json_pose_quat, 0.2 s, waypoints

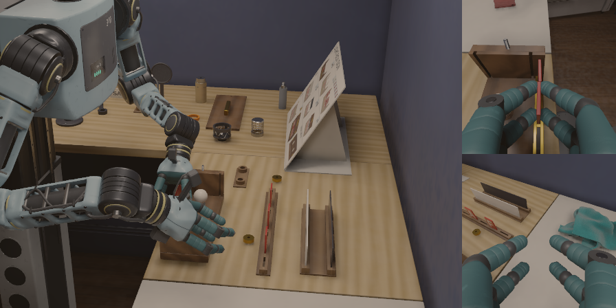R 451 -320 207, 67 47 -57, 57 -82 0, 24, tips 19 -20 131, 19 20 131, -19 20 131, -19 -20 131. L 281 -54 77, 7 -78 -62, -100 -8 0, 0, tips 18 7 131, 19 -7 132, -19 -8 130, -19 7 131. Base. Camera 669 -1361 895, -17 88 -44, 98 19 1
{"right": {"position": [0.451, -0.320, 0.207], "rotation": [0.139, -0.846, -0.266, -0.441], "gripper": 0.024, "thumb": [0.019, -0.020, 0.131], "index": [0.019, 0.020, 0.131], "middle": [-0.019, 0.020, 0.131], "ring": [-0.019, -0.020, 0.131]}, "left": {"position": [0.281, -0.054, 0.077], "rotation": [0.294, 0.663, -0.609, 0.320], "gripper": 0.000, "thumb": [0.018, 0.007, 0.131], "index": [0.019, -0.007, 0.132], "middle": [-0.019, -0.008, 0.130], "ring": [-0.019, 0.007, 0.131]}, "base": [0.000, 0.000, 0.000]}

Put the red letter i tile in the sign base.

{"right": {"rotation": [0.137, -0.846, -0.267, -0.441], "thumb": [0.019, -0.021, 0.131]}, "left": {"position": [0.280, -0.054, 0.073], "rotation": [0.288, 0.674, -0.597, 0.325], "thumb": [0.018, -0.002, 0.127], "index": [0.019, 0.007, 0.125], "middle": [-0.019, 0.003, 0.125], "ring": [-0.019, -0.003, 0.125]}}
